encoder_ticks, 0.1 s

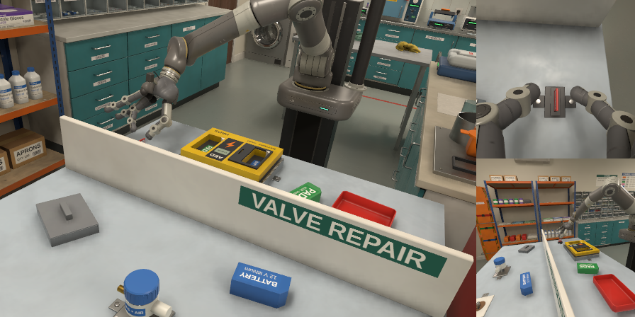R joints -6 51 -59 106 86 63 -33, 656 -348 906, 64 -7 -76, -4 -100 5, 39, tips 0 -33 176, 30 125 157, 0 30 178, -30 125 157. Torso joints 700. Base. Camera 1512 333 1415, -81 -34 -48, -43 89 11
1985,2628,1372,3252,3022,2768,1669,39,0,-33,176,30,125,157,0,30,178,-30,125,157,700,0,0,2048

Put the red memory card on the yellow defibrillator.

1988,2643,1370,3253,3035,2779,1654,30,0,-27,176,30,125,157,0,25,178,-30,125,157,701,0,0,2048
